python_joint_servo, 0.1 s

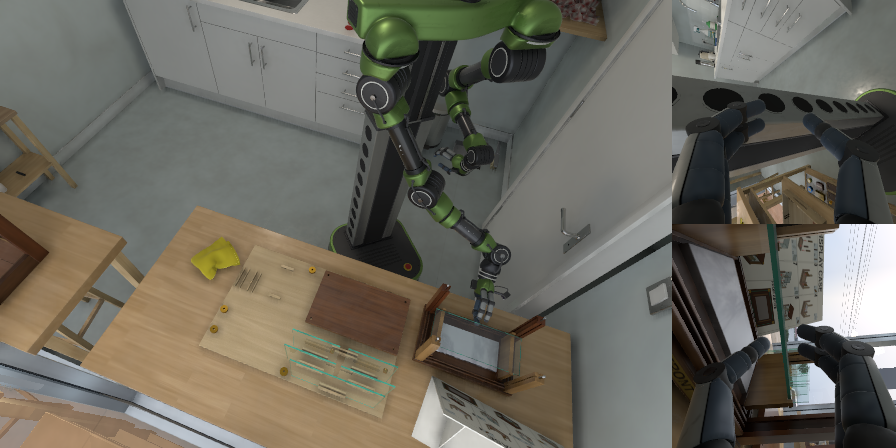R joints -41 29 40 -54 -71 101, 649 -20 928, 76 -65 1, -1 1 100, 29, tips 0 -24 145, 12 22 146, -12 23 146. L joints -8 -52 136 0 -106 -150, -12 189 952, -84 -21 -50, 42 33 -84, 41, tips 0 30 146, 12 -29 146, -12 -29 147. Torso joints 716. Base. Camera 815 -663 2038, -50 24 -83, 34 94 6
right.servo_j([-0.715, 0.514, 0.704, -0.941, -1.234, 1.759])
right.gripper.move(0.029)
right.move_thumb(0.000, -0.024, 0.145)
right.move_index(0.012, 0.022, 0.146)
right.move_middle(-0.012, 0.023, 0.146)
left.servo_j([-0.147, -0.903, 2.372, 0.003, -1.852, -2.610])
left.gripper.move(0.041)
left.move_thumb(0.000, 0.030, 0.146)
left.move_index(0.012, -0.029, 0.146)
left.move_middle(-0.012, -0.029, 0.147)
torso.move(0.716)
base.move(0.000, 0.000, 0.000)

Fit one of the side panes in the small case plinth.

right.servo_j([-0.786, 0.474, 0.807, -0.917, -1.325, 1.749])
right.gripper.move(0.025)
right.move_thumb(0.000, -0.021, 0.145)
right.move_index(0.012, 0.019, 0.146)
right.move_middle(-0.012, 0.019, 0.146)
left.servo_j([-0.148, -0.903, 2.373, 0.003, -1.852, -2.608])
left.move_middle(-0.012, -0.028, 0.146)
